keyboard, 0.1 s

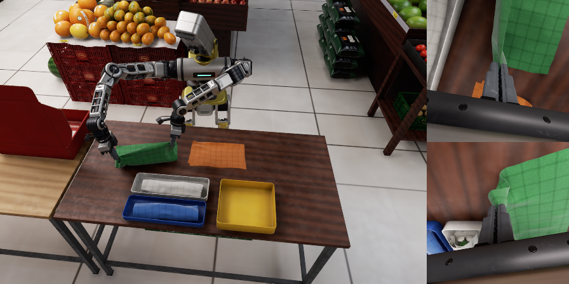R -478 1065 922, 20 98 -6, -9 8 99, 2. L -202 1028 984, -25 96 -13, -9 11 99, 2. Base. Camera 1159, 0 72 69, 100 0 0

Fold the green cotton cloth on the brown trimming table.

R> f2 w5 k1 q1 L> f4 w9 q1 x1
